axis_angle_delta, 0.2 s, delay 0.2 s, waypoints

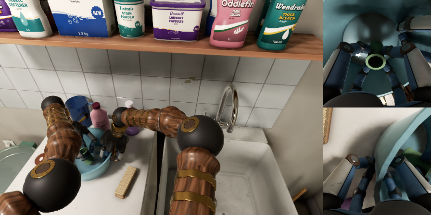R 785 -30 940, -3 34 -94, 65 72 24, 14, tips 0 -18 179, 16 0 179, 0 16 179, -16 0 179. L 775 81 984, -9 -20 -98, 36 -92 16, 43, tips 0 28 179, 33 0 179, 0 -34 178, -30 0 178. Camera 236 -269 1740, 75 -3 -66, -3 -100 1

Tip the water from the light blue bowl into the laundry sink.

right position: 0.0 0.0 0.1; rotation: -0.14 -0.97 -0.21 0.2; gripper: 0.9; thumb: 0.0 0.2 -0.1; index: -0.4 0.0 -0.1; middle: 0.0 -0.4 -0.1; ring: 0.4 0.0 0.0
left position: 0.0 0.0 0.0; gripper: 2.9; thumb: 0.0 -0.8 -0.4; index: -1.1 0.0 -0.5; middle: 0.0 1.3 -0.5; ring: 0.9 0.0 -0.4
